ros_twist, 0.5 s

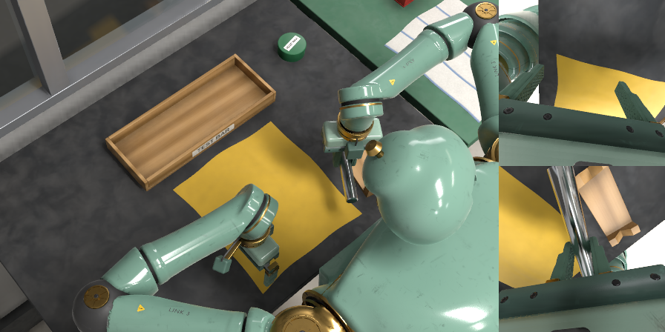R 346 -155 93, 0 -1 -100, -57 -82 1, 25. L 307 138 85, 1 -1 -100, 100 1 1, 110. Base. Camera -79 510 1363, 37 -34 -87, -64 -77 3

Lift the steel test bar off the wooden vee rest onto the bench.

right_twist: {linear: {x: 0.021, y: 0.185, z: -0.004}, angular: {x: 0.01, y: 0.00, z: -1.11}}
right_gripper: {position: 0.000}
left_twist: {linear: {x: 0.000, y: 0.000, z: 0.000}, angular: {x: 0.00, y: 0.00, z: 0.00}}
left_gripper: {position: 0.110}
cmd_vel: {linear: {x: 0.000, y: 0.000}, angular: {z: 0.000}}
